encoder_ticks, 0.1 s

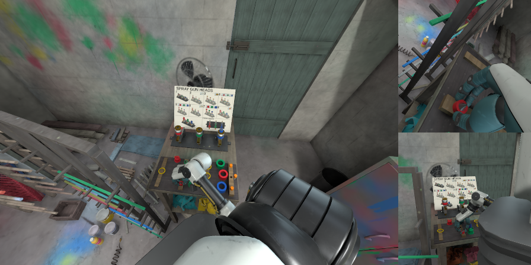R joints -10 6 117 30 -78 -39, 357 -183 838, 0 0 -100, 73 68 0, 14, tips 15 31 124, 24 60 125, 6 61 126, -10 40 61, -20 39 55. Torso joints 433. Base. Head -40 45. Camera 53 -55 1538, 54 -45 -71, -64 -77 0
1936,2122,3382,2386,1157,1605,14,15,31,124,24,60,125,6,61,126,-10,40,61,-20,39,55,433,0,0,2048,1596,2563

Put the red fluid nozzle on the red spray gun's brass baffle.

1937,2122,3383,2386,1155,1606,0,16,49,119,23,51,123,5,52,122,-10,40,59,-21,39,53,433,0,0,2048,1597,2563
